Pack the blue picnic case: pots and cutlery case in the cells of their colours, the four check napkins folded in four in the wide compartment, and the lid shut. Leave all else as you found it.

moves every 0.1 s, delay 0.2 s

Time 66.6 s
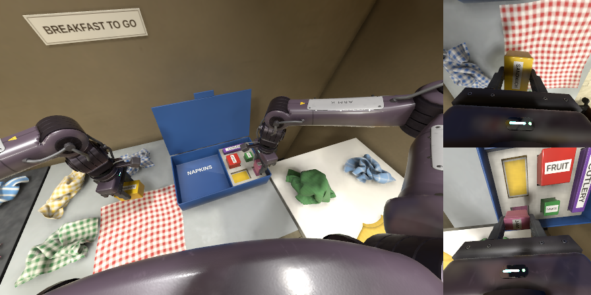C553 R541644333500600500469500595049e600544301 L416634301500600500520500402052e372549245 E492552

R500506501 Le503498507
hold
hold
hold
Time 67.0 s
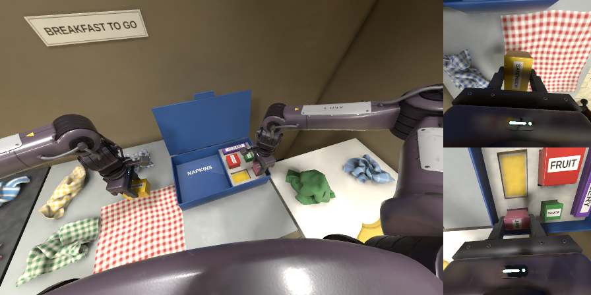C553 R541650335500600500467500595049e599546303 L420635303500600500521500402052e374546250 E492552

hold
hold
hold
hold
L500499499
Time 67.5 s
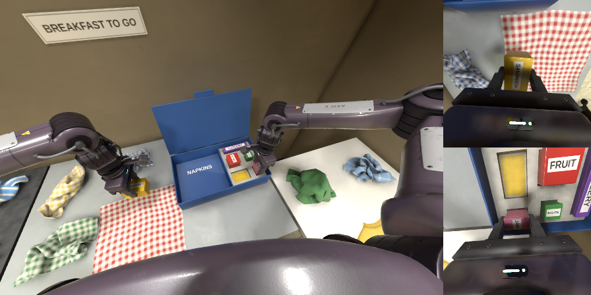C553 R541648335500600500468500595049e599546303 L420634303500600500521500402052e374546250 E492552

R500501499500499500500
R501503499
R501504499
R501504500
R500504499
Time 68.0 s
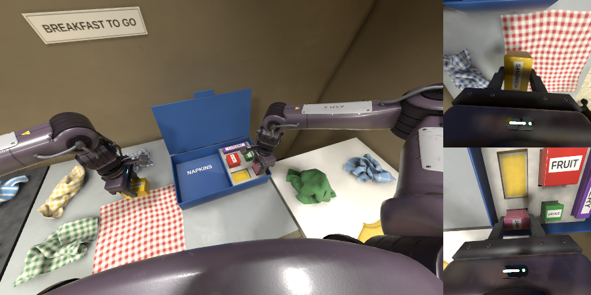C553 R541650335500600500467500594049e599546303 L420634303500600500521500402052e374546250 E492552

R500504499
R500503499
R500503499
R501504499
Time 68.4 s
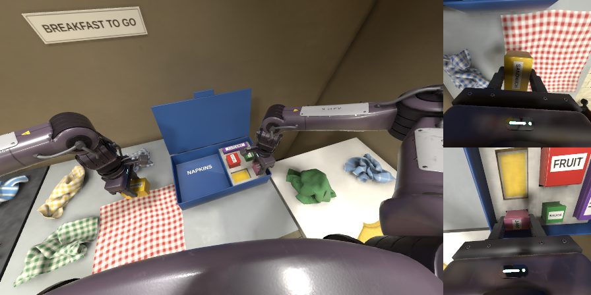C553 R541652335500600500467500594049e598547303 L420634303500600500521500402052e374546249 E492552

R501504499
R501504499
R501503499
R500502499
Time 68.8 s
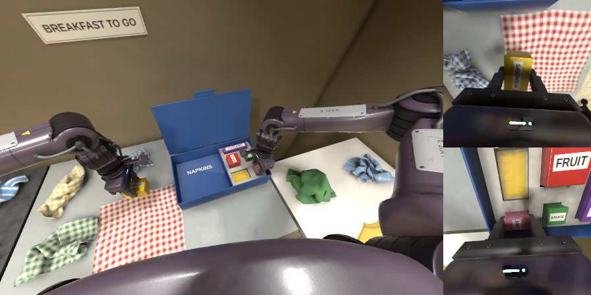C553 R541654335500600500467500594049e598548303 L420634303500600500521500402052e374546249 E492552

R500500499
hold
hold
R501500499500500500510
R501500499500500500508
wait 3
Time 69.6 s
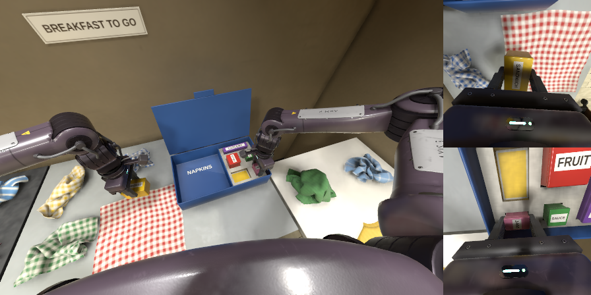C552 R541654335500600500467500594049e598548304 L420634303500600500521500402052e374546250 E492552

hold
R500499499
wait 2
R500492499 L506499500
R500485499 L512499501e505494513
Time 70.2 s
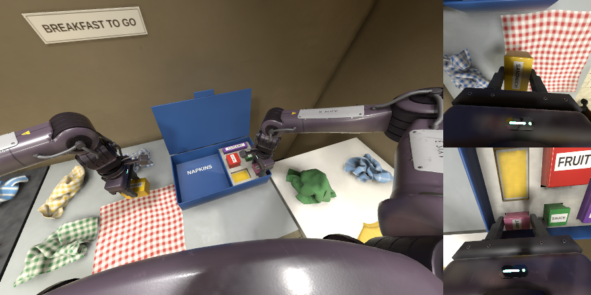C553 R541655335500600500467500594057e598549304 L420634303500600500521500402052e374546250 E492552

R501482499 L515499501e506491514
R501483498 L515499501e507491514
R503484496 L516499501500499500500e508491515
R504483497 L519498503e509491518
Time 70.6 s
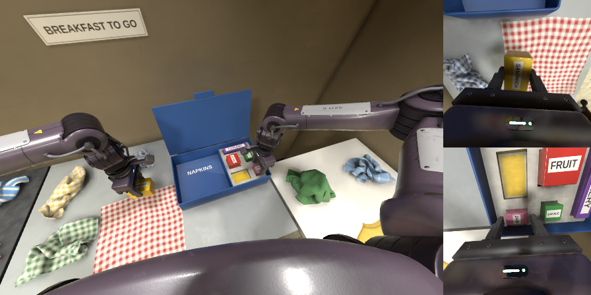C553 R541649335500600500467500594057e599546303 L425634303500600500521500402052e376544253 E492552

R510487494 L526499505501499500500e514493524
R516490491 L534499506e519494530
R520492488500501500500 L539498507500499500500e523496533
R522492488 L542498508500498499500e528496534
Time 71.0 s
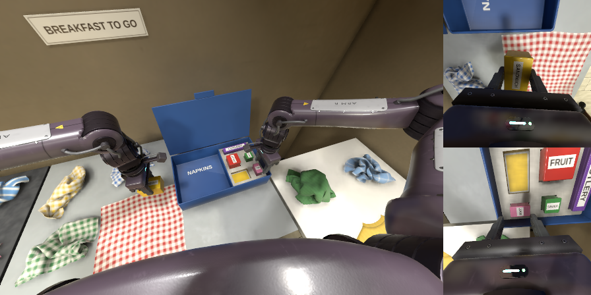C553 R544643333500600500467500594057e602544300 L435635306500600500522500402052e380541261 E492552

R523492488 L542499508e532491533
R522492488 L541499508500499500500e535491532
R521492487 L541499508500499500500e534496529
R521492488 L541499507500499499500e533500525
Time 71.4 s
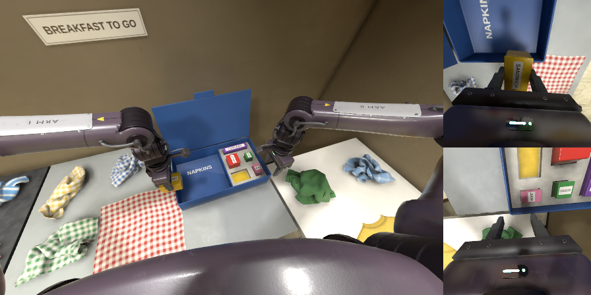C553 R553640328500600500468500595057e610543292 L453634310500600500524500403052e391538276 E492552

R520493489500501500500 L541499508501499499500
R518493489 L541499508501498500500
R515495490 L542499509500498500500
R512497493 L544500510e543503518
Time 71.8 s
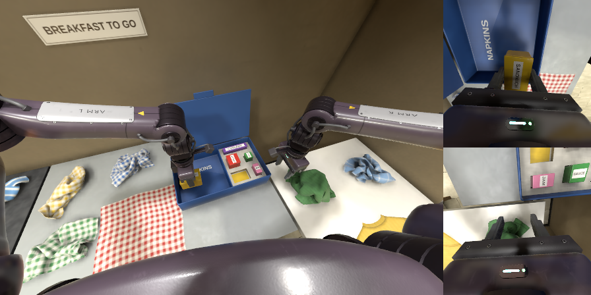C553 R563637324499600500468500595057e618544282 L472635314500600500526500403052e406537288 E492552

R510499494 L545500511500499499500e548494514
R509499494 L544500511501498500500e549495511
R508499494 L544500511501498500500e547501508
R507499495 L544500510500498499500
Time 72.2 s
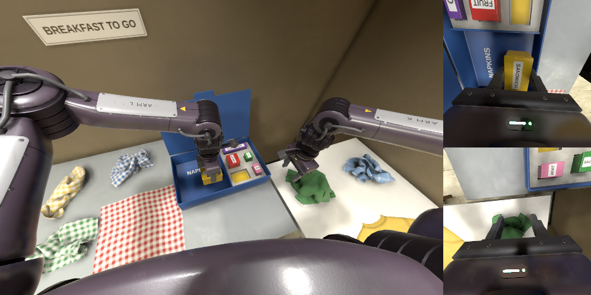C553 R568636321500600500468500595057e622546275 L492635319500600500528500404052e425537296 E492552

R507499495 L542501510
R506499495 L538503509501499500500
R504499496 L529507507501499500500
L520512504
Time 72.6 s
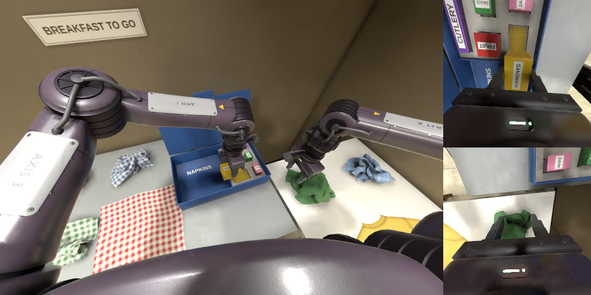C553 R572636319500600500468500595057e624547271 L511636325500600500531500405052e445539298 E492552

L512514503500499499500
L507515502
R499499499 L504515501
L502514499
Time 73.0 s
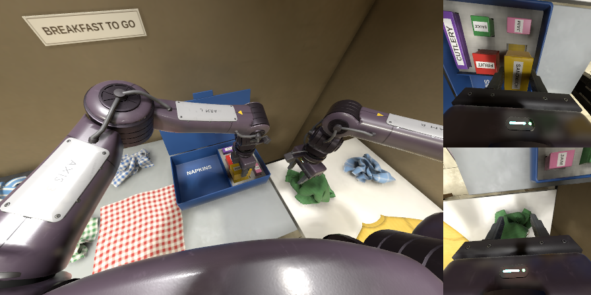C553 R573636318500600500468500595057e624548270 L520642327500600500532500405052e456544298 E492552

L501508499
hold
hold
hold
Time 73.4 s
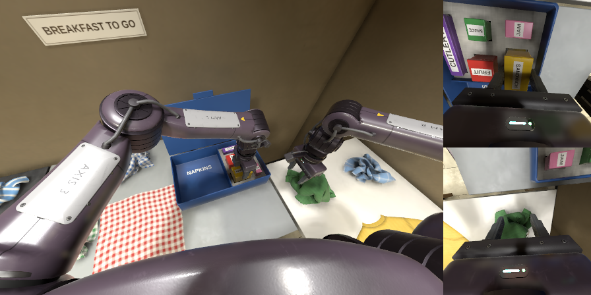C553 R573636318500600500468500595057e624548270 L521647328500600500532500405052e459548298 E492552

hold
hold
R498498498 L497498498
hold
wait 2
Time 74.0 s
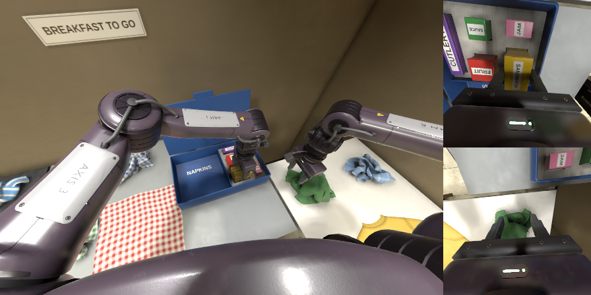C553 R572636318500600500469500595057e624548270 L521647328500600500532500405052e459548298 E492552

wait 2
L499501500
L499502501
L499502501501499500500
L499502500
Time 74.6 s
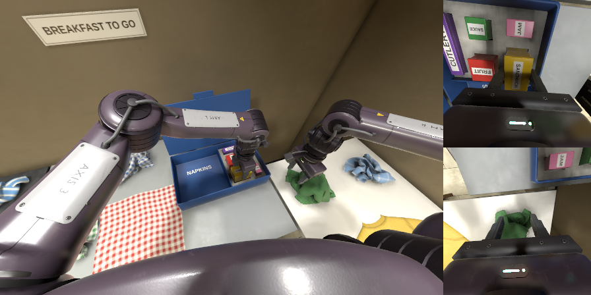C553 R572636318500600500468500595057e624548270 L521647328500600500532500405052e459548298 E492552

L499503499
L499503499
L499503498
L499502498
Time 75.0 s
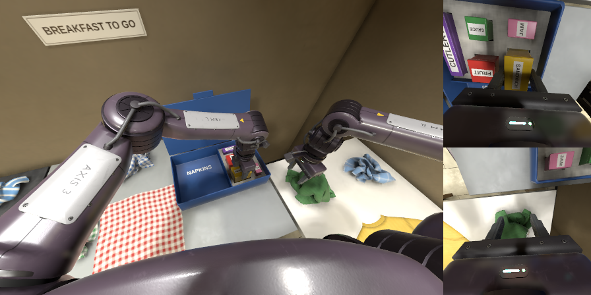C553 R572636318500600500468500595057e624548270 L521649329500600501533501406052e459549298 E492552

L499502499
L499503499
L499503498
L499502499
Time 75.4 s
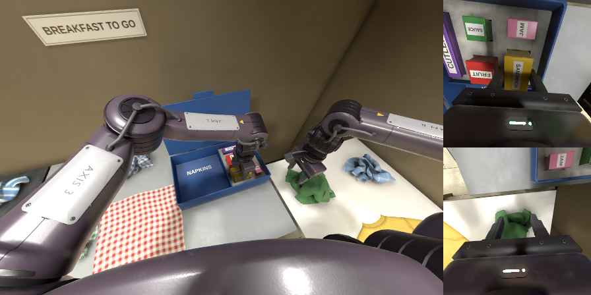C553 R572636318500600500468500595057e624548270 L521650329500600501533500406052e460550298 E492552

L499502499
L499503498
L499503498
L499502499
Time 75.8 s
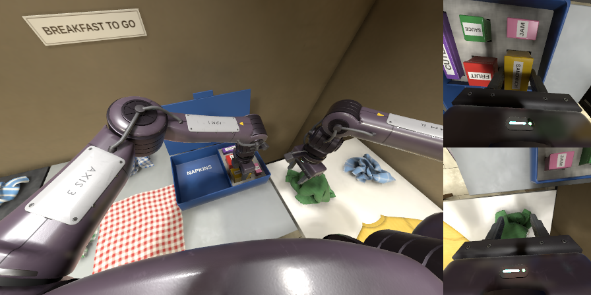C553 R572636318500600500468500595057e624548270 L521652328500600501533500406052e460551298 E492552

L499500499
L499499499500500500500
hold
L499499498
L499499498500500500510
L499499499500500500507
